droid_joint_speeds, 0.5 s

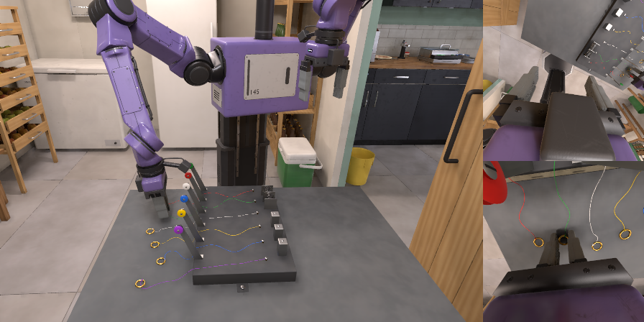R joints 157 49 -24 120 -45 -32 115, 357 -420 869, 3 13 -99, 98 -22 0, 21. L joints 155 5 49 93 3 -88 77, 425 -4 1180, 0 0 -100, 0 -100 0, 94. Torso joints 786. Base. Camera 1078 -482 1376, -83 33 -45, 36 93 2

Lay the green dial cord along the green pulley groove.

[0.25, -0.39, -0.37, -0.05, 1.51, -0.21, -1.29, 0.83, -0.01, 0.00, 0.00, -0.01, 0.00, 0.00, 0.00, 0.00, 0.001, 0.000, 0.000, 0.000]
